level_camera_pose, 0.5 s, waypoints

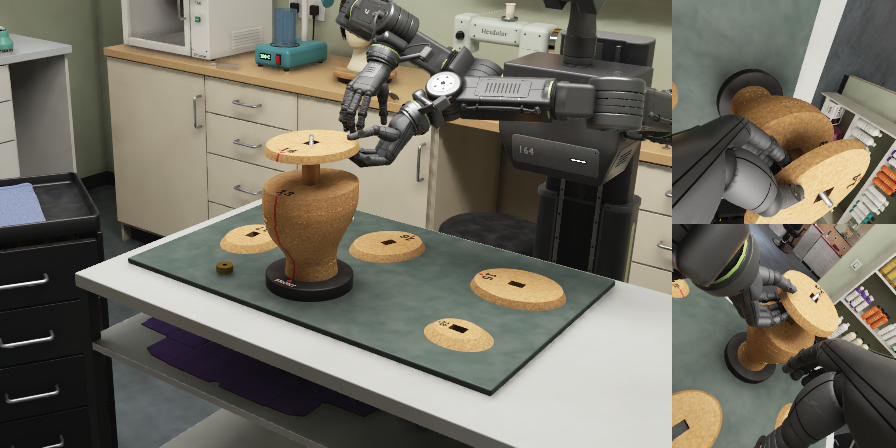R 77 470 1746, 0 100 0, -59 0 -81, 79, tips 13 -7 104, 18 84 105, 3 85 105, -11 86 103, -24 85 87. L 39 463 1578, -94 -13 -32, 9 -98 16, 9, tips 13 -27 105, 18 -49 106, 3 -48 105, -10 -45 102, -23 -44 91. Base. Camera 1591, 1 36 93, 100 -2 0
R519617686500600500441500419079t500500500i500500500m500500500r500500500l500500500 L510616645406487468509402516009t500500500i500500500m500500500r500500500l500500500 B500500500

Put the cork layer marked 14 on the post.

R519617686500600500442500418081t500496499i500505499m500505500r500504500l500503498 L509616644405505468492401509013t500503500i500497500m500497500r500497500l500497500
